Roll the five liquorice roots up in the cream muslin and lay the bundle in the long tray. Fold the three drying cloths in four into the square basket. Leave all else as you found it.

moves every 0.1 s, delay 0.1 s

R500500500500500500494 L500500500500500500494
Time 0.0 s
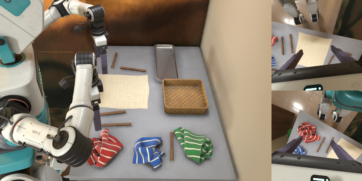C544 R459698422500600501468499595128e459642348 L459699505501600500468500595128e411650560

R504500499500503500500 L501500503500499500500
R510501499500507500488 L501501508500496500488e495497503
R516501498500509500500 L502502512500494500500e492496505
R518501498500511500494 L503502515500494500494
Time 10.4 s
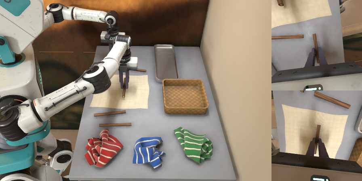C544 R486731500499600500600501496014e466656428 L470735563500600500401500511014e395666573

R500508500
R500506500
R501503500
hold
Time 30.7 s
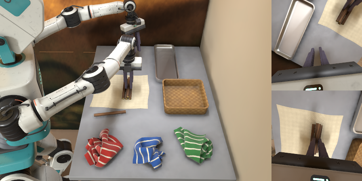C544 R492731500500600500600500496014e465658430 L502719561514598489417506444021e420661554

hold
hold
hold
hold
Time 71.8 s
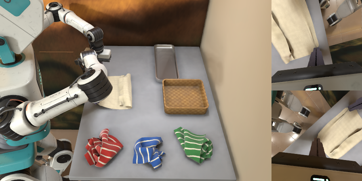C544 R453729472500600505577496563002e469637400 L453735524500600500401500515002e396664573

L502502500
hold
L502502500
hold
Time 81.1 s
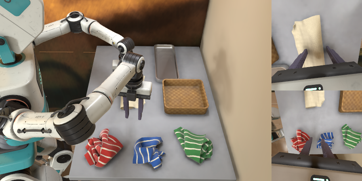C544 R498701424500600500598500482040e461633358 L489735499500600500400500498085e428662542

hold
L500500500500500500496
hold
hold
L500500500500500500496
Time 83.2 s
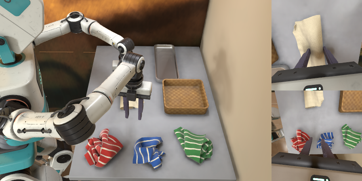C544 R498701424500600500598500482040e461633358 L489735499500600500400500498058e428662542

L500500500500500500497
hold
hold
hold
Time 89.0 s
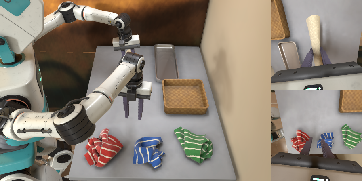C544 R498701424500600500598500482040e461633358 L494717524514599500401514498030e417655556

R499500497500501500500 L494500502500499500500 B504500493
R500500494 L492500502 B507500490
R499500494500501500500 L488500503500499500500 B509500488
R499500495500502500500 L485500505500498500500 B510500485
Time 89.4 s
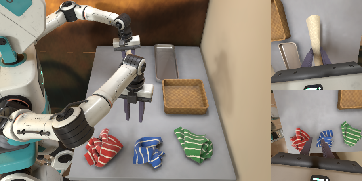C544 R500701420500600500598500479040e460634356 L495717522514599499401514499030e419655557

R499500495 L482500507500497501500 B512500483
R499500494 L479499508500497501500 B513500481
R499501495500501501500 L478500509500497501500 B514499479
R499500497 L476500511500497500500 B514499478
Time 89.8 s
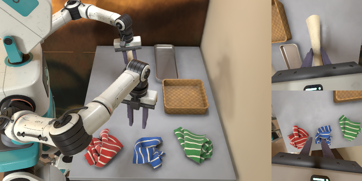C544 R503701412500600500596500471040e460634351 L496717520514599499401514500030e424655562

R499500497500501500500 L475500512500496500500e478497517 B515500478
L474500514500496501500 B515500478
L474500514500496501500 B515500479
R501500501 L475500514500496501500 B514500480
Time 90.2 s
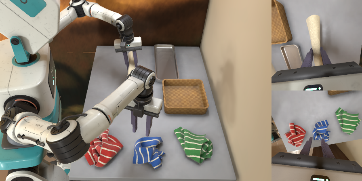C544 R506701404500600500593500464040e459634346 L497717520514599499401514501030e429655568

L477499514500496500500 B513500481
R500500502500499500500 L479499513500496500500 B511500483
R501500503 L481499511500496501500 B509500485
R502500504500499500500 L483500511500497501500 B508499488
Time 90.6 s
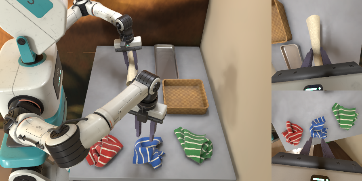C544 R509701399500600500591500459040e459634343 L497717520514599500401514500030e433656573

R502500504 L486500510500497500500 B506499491
R502500505500499500500 L490500508 B504500494
R501499507500498500500 L493499507500498500500
R502499507 L495499506
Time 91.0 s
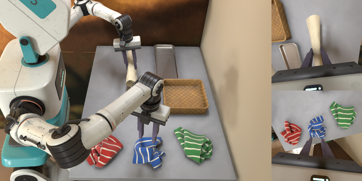C544 R511701398500600500591500459040e460634343 L495717522514599500401514499030e433657575

R502500505 L497500504500499500500
R501500503500499500500 L498500503
R501500501
L500500500
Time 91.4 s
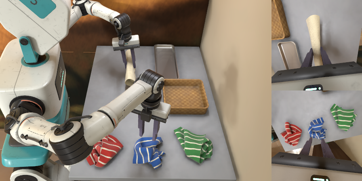C544 R512701400500600500592500460040e461634345 L494717524514599500401514498030e431657576

hold
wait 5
L503500507
L506501515
L508501520500501500500
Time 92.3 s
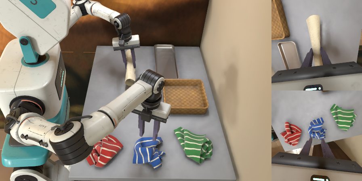C544 R512701400500600500592500460040e461634345 L495717525514599500401514498030e431657577

L508501522
L509501524
L509502525501501500500
L510502526
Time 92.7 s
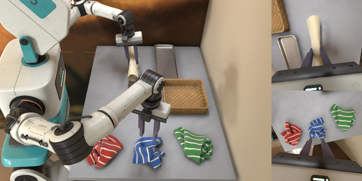C544 R512701400500600500592500460040e461634345 L498718534514599500401514499030e428659578

L511502527
L512501525500501499500
L512502523
L512502521
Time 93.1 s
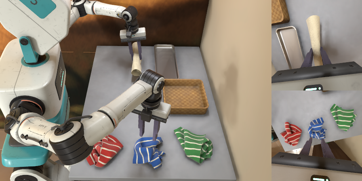C544 R512701400500600500592500460040e461634345 L503719546514599500401514500030e427660579

L513502518501501500500
L514502514
L514503510
L515505507
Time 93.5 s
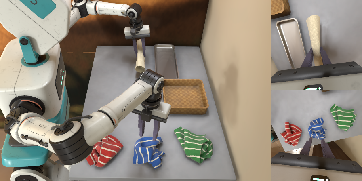C544 R512701400500600500592500460040e461634345 L509720554514599500401514502030e429661578

L518506504e513497493
L520506503
L521506502
L521507501
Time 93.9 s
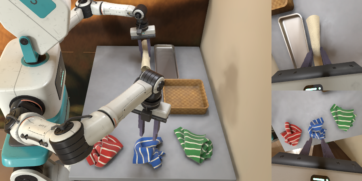C544 R512701400500600500592500460040e461634345 L516722556514599500401514502030e435660575

L521505501
L518503501500500499500
L516501500500500498500
L515501500500500497500
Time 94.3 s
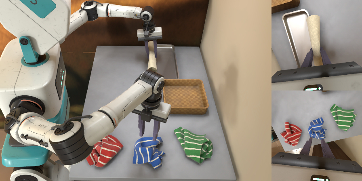C544 R512701400500600500592500460040e461634345 L525725556514599500401514502030e442661570

L515501500500500496500
L515501500500500496500
L514500500500500495500
L513500500500500495500
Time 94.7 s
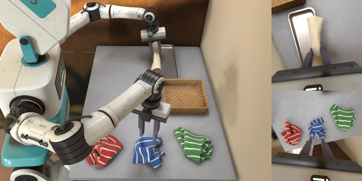C544 R512701400500600500592500460040e461634345 L532726556519598500402519502030e445662568

L512501500500500496500
L511502500500500496500
L511503500500500496500
L510503500500500496500
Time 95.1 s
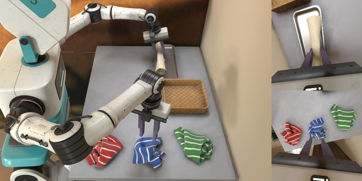C544 R512701400500600500592500460040e461634345 L537726556525597500403525502030e446663568

L510503500500500496500
L509504500500500496500
L508505500500500496500
L507505500500500496500
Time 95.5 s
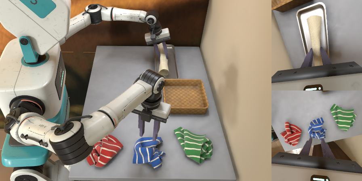C544 R512701400500600500592500460040e461634345 L542728556531595499405531502030e447664567

L506505500500500497500
L506505500500500497500
L505505500
L504504500500500498500
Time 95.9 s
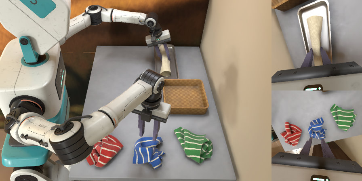C544 R512701400500600500592500460040e461634345 L545730556536593499407536502030e446666568

L503503500
L502501500500500499500
hold
hold
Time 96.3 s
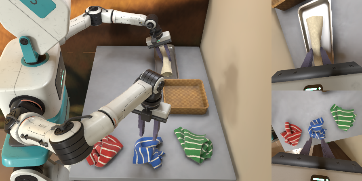C544 R512701400500600500592500460040e461634345 L546732556537593499407537502030e446667567

hold
L500501500
L500502500500500500510
L500502500500500500506
hold
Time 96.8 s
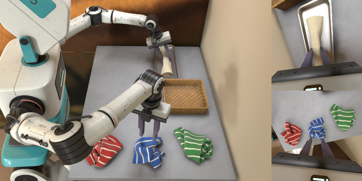C544 R512701400500600500592500460040e461634345 L546732556538593499407538502030e447667567

hold
hold
L500502500500500500497
L500502500500500500490
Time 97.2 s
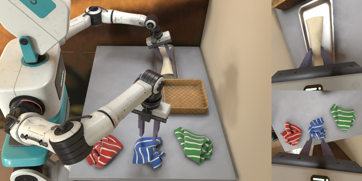C544 R512701400500600500592500460040e461634345 L546732556538593499407538502034e447667567

L500501500
L499501500500500500508
hold
hold
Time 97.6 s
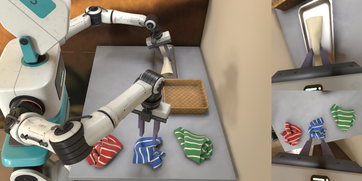C544 R512701400500600500592500460040e461634345 L546732556538593499408538502028e446667568

hold
hold
hold
L500502501500500500506
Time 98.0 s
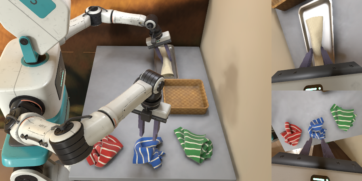C544 R512701400500600500592500460040e461634345 L546732556538593499407538502036e446667568

hold
L500502501500500501506
hold
L500502500501500500508
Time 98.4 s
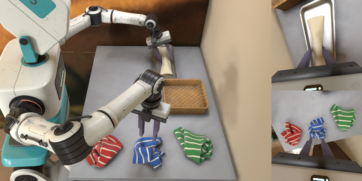C544 R512701400500600500592500460040e461634345 L546731556537593499407537502047e446667568

L499501500
L499502500500500500508
L498500501
L498500501
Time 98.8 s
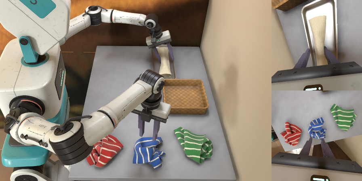C544 R512701400500600500592500460040e461634345 L546730556538593500407538502062e446666568

L498496501
L497491500500500501500
L497486500
L495484500500500501500
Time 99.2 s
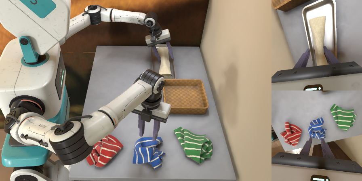C544 R512701400500600500592500460040e461634345 L545728556537593500407537502062e446666568

L494482500500500502500
L493481499500500503500
L493482499
L492485499500500502500
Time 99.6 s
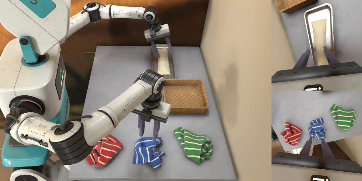C544 R512701400500600500592500460040e461634345 L542720556534594500406534502062e445663568

L490488499500500503500
L488490497500500504500e498491500
L485491494500500504500
L482491492500500504500
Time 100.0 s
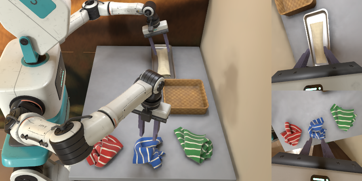C544 R512701400500600500592501460040e461634345 L536714555529596500404529502062e443658569

L479491490500500505500
L478491487500500506496
L477491485500500506500
L475492484500500506500
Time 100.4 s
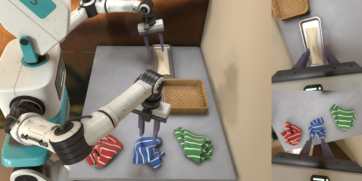C544 R512701400500600500592500460040e461634345 L528711550523597500403523502061e441657570

L473493483500500507496
L473493483500500507500
L474494483499500507496
L475494482499500506500
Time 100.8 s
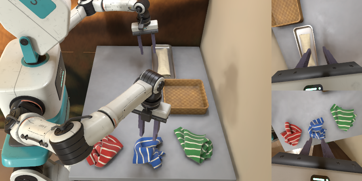C544 R512701400500600500592500460040e461634345 L515707542513599500401513502050e439655572

L476494483500500506496
L477494484500500506500
L479495485500500505496e499493499
L481496487500500505500
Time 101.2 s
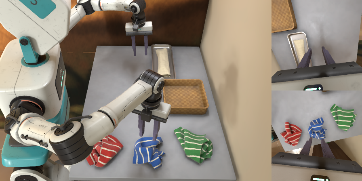C544 R512701400500600500592500460040e461634345 L505705535505600500400505502042e438653572

L484496490500500504496
L488497492499500503500
L493498495499500502497
hold
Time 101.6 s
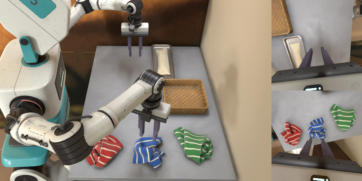C544 R512701400500600500592500460040e461634345 L499704531501600500400501501035e437652572

hold
hold
R499502500500499500491 L502502490500500500496
R498504499501498500500 L505503479499500500500
R498506498502497500500 L506504472
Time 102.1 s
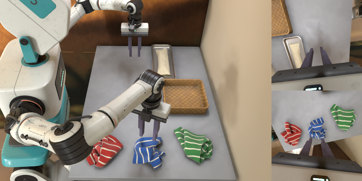C544 R512701400500600500592500461040e461634344 L500704530500600500400500501031e438651571

R497506498502496500500 L507505469498499500500
R496506499501496500500 L507505467
R496507499502496500500 L507505466498499500500
R496507498502496500500 L508505463e517497483
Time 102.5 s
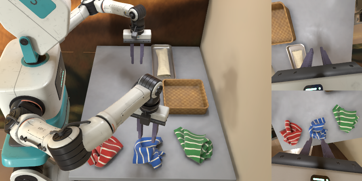C544 R511704399500600503594501466040e460636342 L502706517500600498400500501031e446651565

R496507498502496500500 L508506461498499499500e517495481
R496507498502496499500 L509506459497499499500
R496508498502495499500 L509506459497499500500
R496508498502495500500 L509506458497499500500
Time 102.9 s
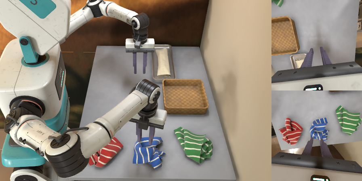C544 R509707398500600506596501472031e459638339 L506708499501600495400501499031e454650557

R496508498502496500500 L509506456
R496508498502496499500 L509507456498500499500
R496508498502495499500 L509507456497499499500
R496508498502495500500 L510506456497499500500
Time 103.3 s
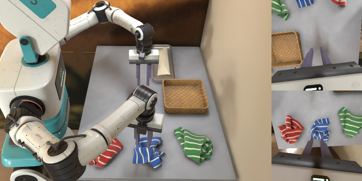C544 R507711397501600509598501479031e457641335 L510711480500600492400500498031e462651544

R496509498502496500500 L510506456497499500500
R496509497502496500500 L509507457
R496509498502496499500 L509506458498499499500
R497509499502496499500 L509506459497499499500
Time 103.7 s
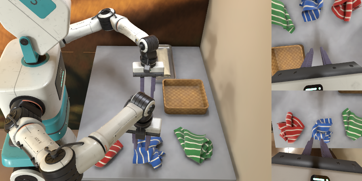C544 R505715396501599512599501486031e455645332 L514714459500599488400500497031e470653525

R497509498502496500500 L508507460
R497509499501497500500 L508507462498499499500
R497509499501497499500 L508507464498499499500
R498509499 L507507467498499499500
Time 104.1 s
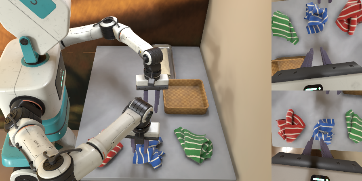C544 R504718396501599514600501491031e454647330 L517717443501599485400500495031e472655514

R499509499501498500500 L507507469498500500500
R499508499 L506507472498500500500
R499508499 L505508474498499499500
R499509500e500500500 L505509478
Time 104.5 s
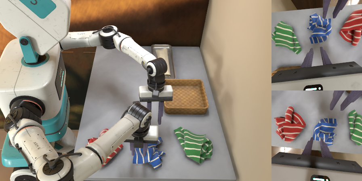C544 R503722395501599515600500494031e453649329 L520720429500598483400499495031e472658499

R500510500e501500501 L505510482
R501511500e501502500 L503512490499500500500
R500511500 L501514497
R500509501 L501514501
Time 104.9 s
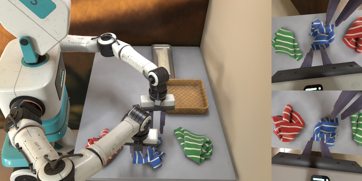C544 R503727395501599515600500494031e454650329 L521725422501598481400500494031e471661491

R500507500 L500512500
L500508500
R500501500
hold
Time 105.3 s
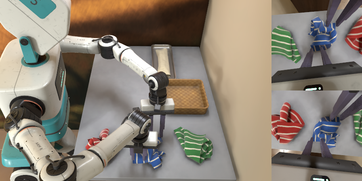C544 R503730395501599515600500494031e454651329 L522730422501598481400500494031e472664491

hold
R500503500500499500500 L500502499
R500505500500497500500 L500505499
R501507500500496500500 L500507499
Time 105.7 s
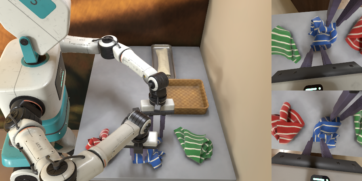C544 R503731395501599515600500495031e454651329 L522731422501598481400500494031e472664491

R501507501500495500500 L500507499
R500507501500496500500 L500507499
R500506501500497500500 L500506499
R499505500 L500505499
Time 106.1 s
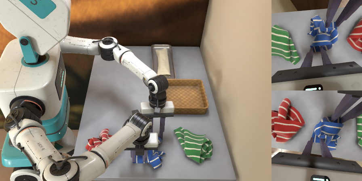C544 R503734396500599515600500501031e455652329 L522734421501598481400500494031e472666491

R500504500 L500504500
R500503500 L500503500
R500502500
hold
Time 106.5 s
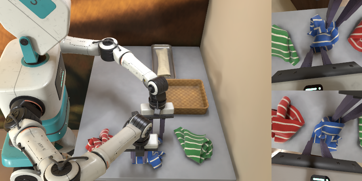C544 R503735396500599515600500502031e456653330 L522735421501598481400500494031e472667491

R500501500
R500501500500500500495 L500502500500500500495
hold
hold
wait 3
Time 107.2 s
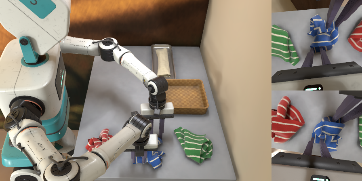C544 R503735396500599515600500502026e456653330 L522735421501598481400500494026e472667491

R500501500500500500496 L500501500500500500496
hold
hold
R500501500500500500496 L500501500500500500496
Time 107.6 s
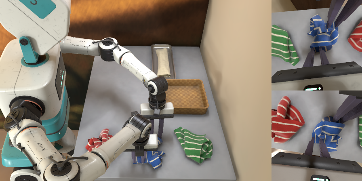C544 R503735396500599515600500502022e456653330 L522735421501598481400500494022e472667491

hold
hold
R501501500500500500496 L501502500500500500496
L500502500
